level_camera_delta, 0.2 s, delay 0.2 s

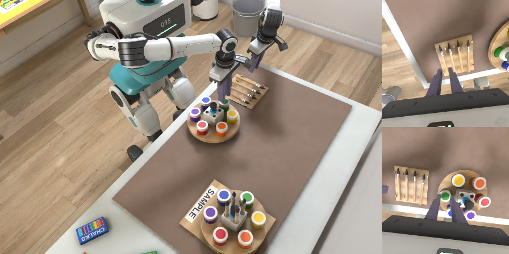R 73 906 853, 0 100 0, -61 1 -79, 29. L 205 912 1017, -15 98 15, -69 0 -73, 22. Base. Camera 1790, -5 79 61, 100 6 0

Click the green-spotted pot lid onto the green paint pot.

R500507500500500500471 L504546463519490522500
